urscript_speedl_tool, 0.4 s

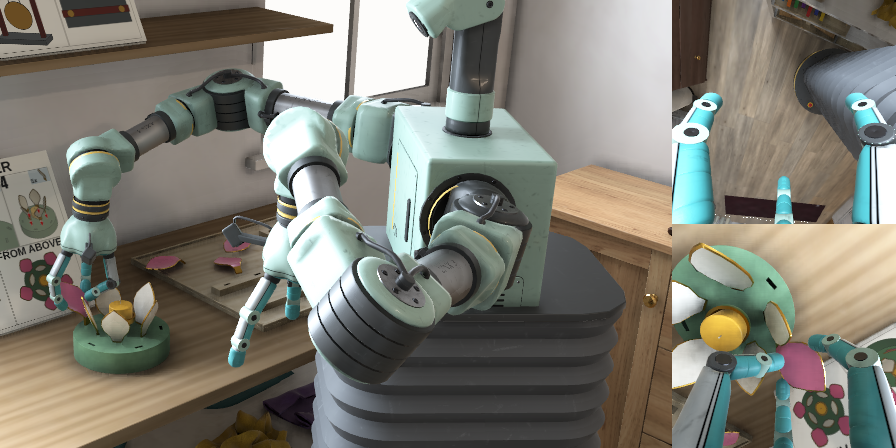R -381 773 1635, -9 100 0, -95 -9 31, 43, tips 0 -8 136, 35 19 148, -35 19 147. L -13 574 1127, 0 100 0, -10 0 99, 142, tips 0 82 147, 71 -41 147, -71 -41 147. Base. Camera 862, 2 35 94, 100 -6 0

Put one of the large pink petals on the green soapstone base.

speedl(in_tool([0.001, -0.001, 0.020, 0.00, 0.00, 0.00]), a=5) # right
rq_move(204) # right
set_thumb([0.000, 0.000, 0.000]) # right
set_index([0.000, 0.000, 0.000]) # right
set_middle([0.000, 0.000, 0.000]) # right
speedl(in_tool([0.000, 0.000, 0.000, 0.00, 0.00, 0.00]), a=5) # left
rq_move(0) # left
set_thumb([0.000, 0.000, 0.000]) # left
set_index([0.000, 0.000, 0.000]) # left
set_middle([0.000, 0.000, 0.000]) # left
set_base([0.000, 0.000, 0.000])
